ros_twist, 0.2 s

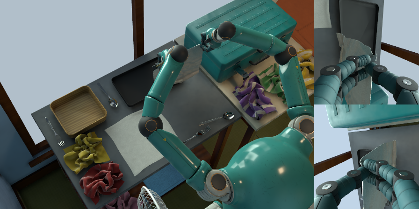R 658 -129 1084, 50 -1 -86, -86 2 -50, 0, tips 0 -4 145, 12 4 147, -12 4 147. L 660 103 1086, 51 -1 -86, 86 -1 51, 0, tips 0 6 145, 12 -2 147, -12 -2 147. Base. Camera -211 707 2466, 43 -29 -85, -53 -85 2

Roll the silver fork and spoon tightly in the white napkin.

right_twist: {linear: {x: 0.103, y: -0.003, z: 0.012}, angular: {x: 0.01, y: -0.27, z: 0.00}}
right_gripper: {position: 0.000}
right_thumb: {thumb_x: 0.000, thumb_y: 0.000, thumb_z: 0.000}
right_index: {index_x: 0.000, index_y: 0.000, index_z: 0.000}
right_middle: {middle_x: 0.000, middle_y: 0.000, middle_z: 0.000}
left_twist: {linear: {x: 0.107, y: -0.004, z: 0.012}, angular: {x: 0.01, y: -0.28, z: 0.00}}
left_gripper: {position: 0.000}
left_thumb: {thumb_x: 0.000, thumb_y: 0.000, thumb_z: 0.000}
left_index: {index_x: 0.000, index_y: 0.000, index_z: 0.000}
left_middle: {middle_x: 0.000, middle_y: 0.000, middle_z: 0.000}
cmd_vel: {linear: {x: 0.000, y: 0.000}, angular: {z: 0.00}}
